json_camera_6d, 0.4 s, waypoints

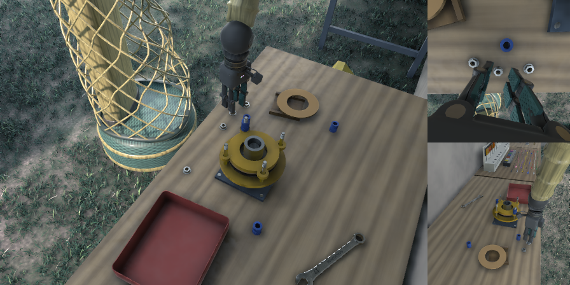R 63 -129 1092, 1 63 77, -75 51 -41, 32. Camera 815, 0 -64 -77
{"arm": {"position": [0.063, -0.129, 1.092], "rotation": [0.657, 0.579, -0.483, -0.754, 0.512, -0.411], "gripper": 0.032}}

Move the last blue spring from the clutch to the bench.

{"arm": {"position": [0.068, -0.136, 1.026], "rotation": [0.220, 0.751, -0.622, -0.975, 0.172, -0.138], "gripper": 0.036}}
